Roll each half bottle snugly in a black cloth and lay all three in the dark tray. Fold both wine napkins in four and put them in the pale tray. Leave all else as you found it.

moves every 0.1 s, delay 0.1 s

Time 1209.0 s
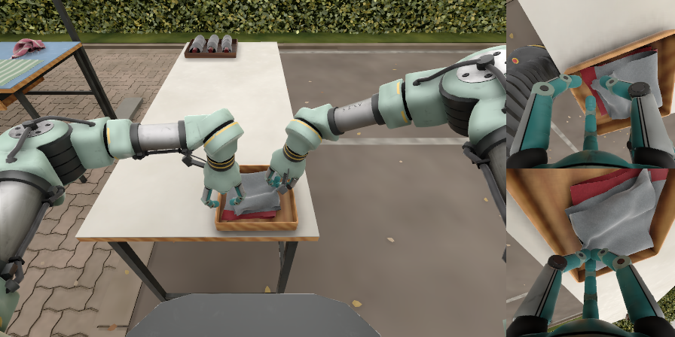C545 R519633370481596519432473568000t500492647i506503647m494503647e576536322 L482627351494599510483489598033t500524647i521488646m479488647e419562322 E500545

R499500500500501499500
hold
Rt500505498
hold
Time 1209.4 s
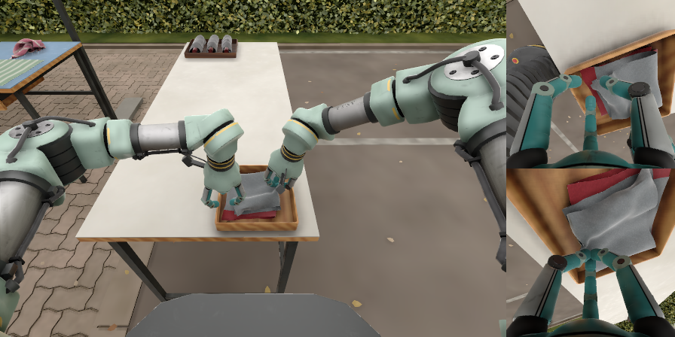C545 R519633370482596519432473569000t500493647i506503647m494503647e574535322 L482627351494599510483489598033t500524647i521488646m479488647e419562322 E500545

hold
R500499498500501500500e501506501
R500500497500503500500e503509501
R500501497499505500500e503510501
R500501497499506500500
R499502497499508499500t500504498i494497497m506497497e497508502
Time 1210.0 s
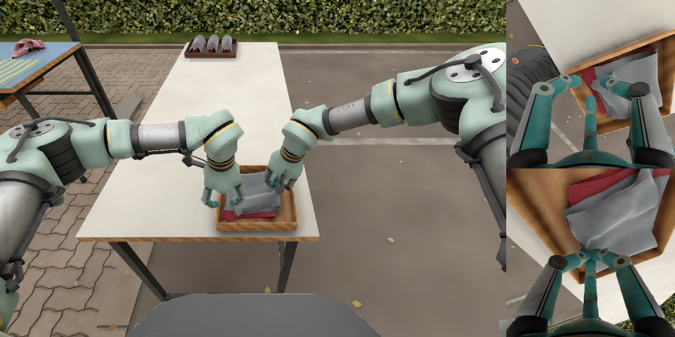C545 R519634370483597519435474571000t500493647i506503647m494503647e575536323 L482627351494599510483489598033t500524647i521488646m479488647e419562322 E500545

R499503496499509499500
R499505496499508499500e499512502
R500505497499505500500e501514502
R500507497t500506496i492495495m508495495
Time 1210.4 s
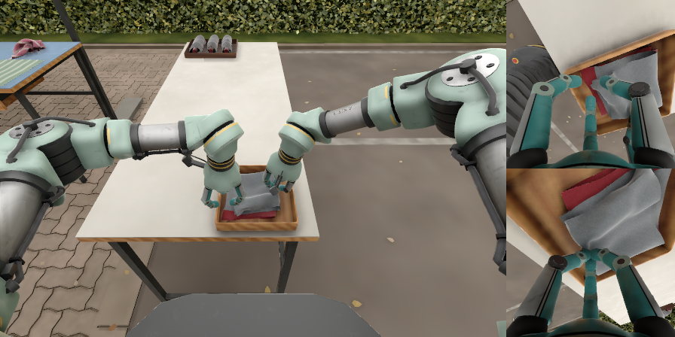C545 R518636369485597520442476578000t500493647i506504647m494504647e575539323 L482627351494599510483489598033t500524647i521488646m479488647e419562322 E500545

R501508498500501500500t500511493i485491490m515491490
R500508498t500514492i481489487m519489487
R500507497t500514492
R500506495
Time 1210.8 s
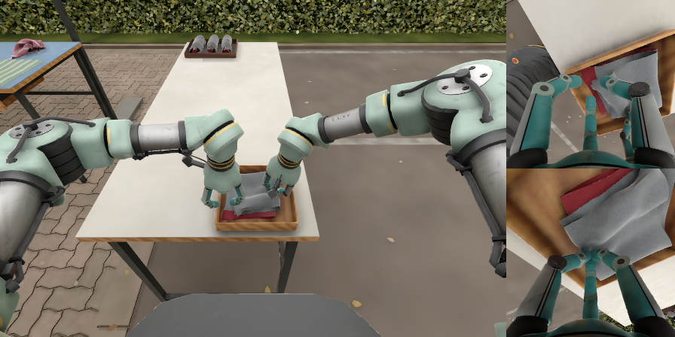C545 R518639369486597519443476579000t500493646i506503647m494503647e575542323 L482627351494599510483489598033t500524647i521488646m479488647e419562322 E500545

R500504492t500514493
R500502490
R500500489
R501499488
